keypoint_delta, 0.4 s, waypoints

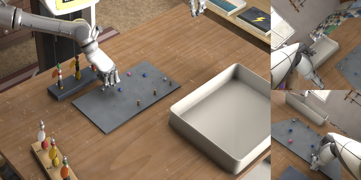R -51 1167 1254, 6 100 4, 73 -2 -68, 11, tips 16 31 122, 18 70 124, 7 46 80, -11 44 71. L 215 880 1365, 0 100 0, -56 0 83, 104, tips 9 10 133, 25 -112 135, 6 -113 135, -11 -113 131. Camera 1203, 3 69 72, 100 -5 0

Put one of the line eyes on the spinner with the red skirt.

R501522502500499499500499499t500500500i500499500m500500499r500500499 L500500500
